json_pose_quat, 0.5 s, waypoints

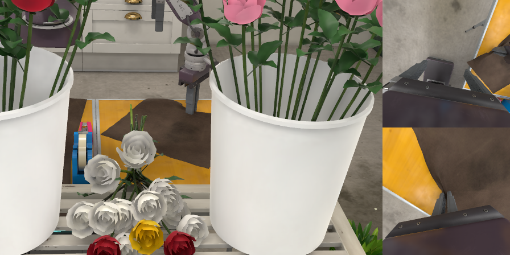R 496 -297 713, 0 0 -100, -62 -78 0, 8. L 405 -38 905, 0 0 -100, 0 -100 0, 110. Camera 171 -1939 1581, 17 86 -49, 99 -15 8
{"right": {"position": [0.496, -0.297, 0.713], "rotation": [0.001, 0.945, -0.328, -0.001], "gripper": 0.008}, "left": {"position": [0.405, -0.038, 0.905], "rotation": [0.001, -1.000, 0.000, 0.000], "gripper": 0.110}}

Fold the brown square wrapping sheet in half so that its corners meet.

{"right": {"position": [0.499, -0.292, 0.716], "rotation": [0.000, 0.944, -0.329, -0.001], "gripper": 0.003}, "left": {"rotation": [0.000, -1.000, 0.000, 0.000]}}
